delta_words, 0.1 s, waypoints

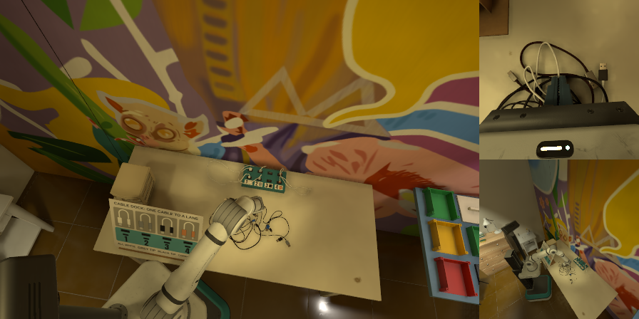R 24 1427 469, -55 83 7, 14 0 99, 1. Base. Camera 2194, 5 87 49, 100 -6 0

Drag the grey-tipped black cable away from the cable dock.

R left 23 up 6 away 3 cw 1 close 1 B500500500
